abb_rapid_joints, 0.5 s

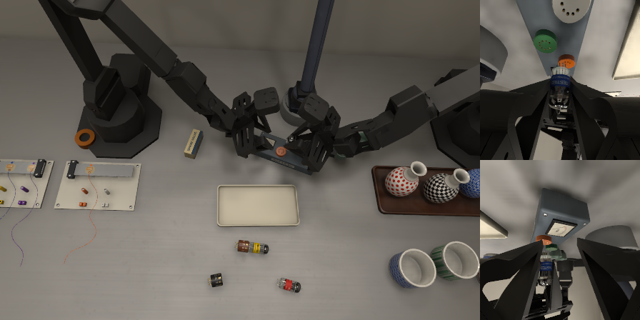R joints 73 -1 141 103 15 -119, 121 -90 57, -5 71 -70, -100 -8 -1, 43. L joints 70 21 102 56 37 -86, 141 -47 79, -30 -63 -71, 91 -42 0, 21. Camera 513 -191 734, -44 4 -90, -1 100 5
T_ROB_R: MoveAbsJ [73.2,-1.5,141.3,102.5,15.1,-119.0], vmax, fine, tool0;
T_ROB_R: g_MoveTo 43.3;
T_ROB_L: MoveAbsJ [69.9,20.6,102.5,56.3,36.5,-85.8], vmax, fine, tool0;
T_ROB_L: g_MoveTo 20.6;

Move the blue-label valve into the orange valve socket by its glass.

T_ROB_R: MoveAbsJ [73.0,-0.2,143.8,117.3,16.6,-133.0], vmax, fine, tool0;
T_ROB_L: MoveAbsJ [70.2,22.5,100.5,56.2,36.3,-85.4], vmax, fine, tool0;
T_ROB_L: g_MoveTo 10.6;
